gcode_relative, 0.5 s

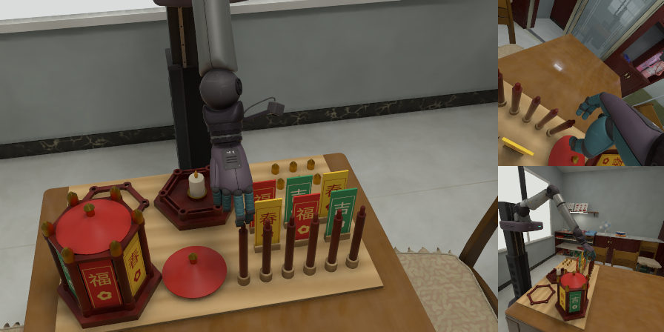R 709 10 1014, -1 0 -100, 100 -1 -1, 41, tips 15 18 124, 24 74 125, 6 75 126, -10 40 66, -22 40 59. Base. Camera 1427 -115 1756, -74 15 -65, 19 98 0

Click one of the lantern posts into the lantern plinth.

G91 G1 X3.3 Y1.2 Z-3.1 A0.0 B0.0 C0.0 S40.9
